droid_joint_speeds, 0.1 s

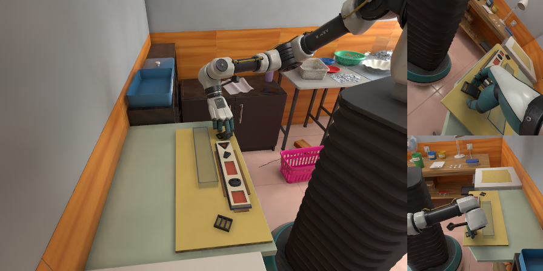R joints 2 51 94 87 -89 -82, 348 -394 877, 0 0 -100, 7 100 0, 40, tips 15 19 124, 24 74 126, 7 74 125, -10 40 66, -22 39 60. Torso joints 426. Base. Camera 714 219 1371, -34 -74 -58, -90 43 -2

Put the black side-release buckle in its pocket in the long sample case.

[0.00, 0.00, 0.00, 0.00, 0.00, 0.00, 0.60, 0.001, 0.034, -0.006, 0.000, -0.026, 0.000, 0.000, -0.026, 0.000, 0.000, 0.000, 0.000, 0.000, 0.000, 0.000, 0.000, 0.000, 0.000, 0.00]
